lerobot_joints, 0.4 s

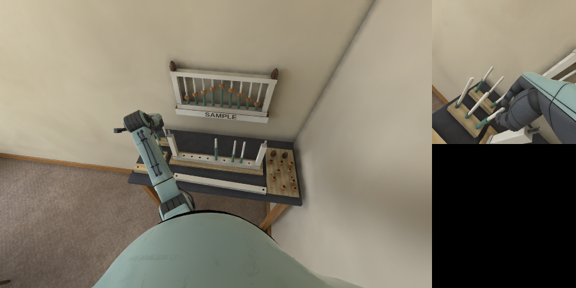R joints -21 29 91 -18 -83 24, 728 197 1007, 6 -1 -100, 99 -12 6, 7, tips 20 38 149, 21 77 150, 8 52 89, -13 48 80. Torso joints 715. Base. Head -9 53. Camera 104 -12 1687, 60 -10 -79, -16 -99 0
{"j1.pos": -20.8, "j2.pos": 29.1, "j3.pos": 90.8, "j4.pos": -17.6, "j5.pos": -83.2, "j6.pos": 23.9, "grip.pos": 6, "thumb_x.pos": 19.9, "thumb_y.pos": 38.0, "thumb_z.pos": 148.6, "index_x.pos": 20.8, "index_y.pos": 77.1, "index_z.pos": 149.7, "middle_x.pos": 8.1, "middle_y.pos": 52.2, "middle_z.pos": 89.1, "ring_x.pos": -13.4, "ring_y.pos": 48.3, "ring_z.pos": 79.7, "t1.pos": 714.9, "forward.pos": 0.0, "left.pos": 0.0, "turn_left.pos": 0.0, "pan.pos": -9.2, "tilt.pos": 52.6}

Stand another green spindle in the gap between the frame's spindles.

{"j1.pos": -20.8, "j2.pos": 28.6, "j3.pos": 90.0, "j4.pos": -17.7, "j5.pos": -81.9, "j6.pos": 24.3, "grip.pos": 0, "thumb_x.pos": 19.7, "thumb_y.pos": 44.2, "thumb_z.pos": 148.6, "index_x.pos": 21.9, "index_y.pos": 72.3, "index_z.pos": 149.7, "middle_x.pos": 8.0, "middle_y.pos": 52.6, "middle_z.pos": 88.7, "ring_x.pos": -13.4, "ring_y.pos": 48.3, "ring_z.pos": 79.8, "t1.pos": 714.9, "forward.pos": -0.1, "left.pos": 0.0, "turn_left.pos": 0.0, "pan.pos": -9.1, "tilt.pos": 52.6}
